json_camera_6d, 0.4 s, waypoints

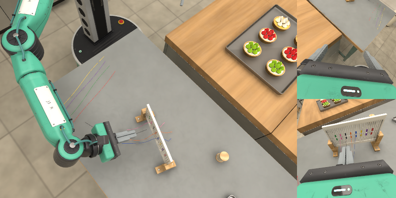R -56 119 725, 79 -13 60, 39 86 -32, 1. L 85 -428 938, -22 93 31, -98 -22 -3, 110. Camera 828, 7 -38 -92
{"right": {"position": [-0.056, 0.119, 0.725], "rotation": [0.482, -0.487, -0.729, 0.386, 0.864, -0.322], "gripper": 0.001}, "left": {"position": [0.085, -0.428, 0.938], "rotation": [-0.044, 0.306, -0.951, -0.975, -0.220, -0.025], "gripper": 0.110}}

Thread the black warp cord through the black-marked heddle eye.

{"right": {"position": [-0.053, 0.118, 0.726], "rotation": [0.476, -0.485, -0.734, 0.378, 0.866, -0.328], "gripper": 0.005}, "left": {"position": [0.085, -0.428, 0.938], "rotation": [-0.044, 0.304, -0.952, -0.975, -0.219, -0.025], "gripper": 0.110}}
